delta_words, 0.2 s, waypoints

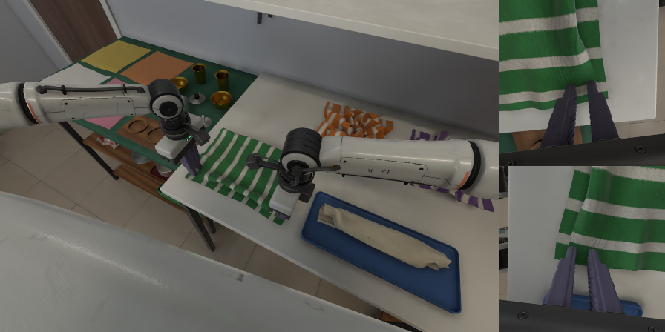R 90 528 226, 2 100 3, 45 -3 89, 16. L -165 529 362, 2 100 2, -45 3 -89, 16. Base. Head 18 55. Camera 1334, 0 82 58, 100 0 0

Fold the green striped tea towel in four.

R right 2 near 1 tipaway 0 L left 3 down 1 away 1 tipaway 0 B500500500 E500500
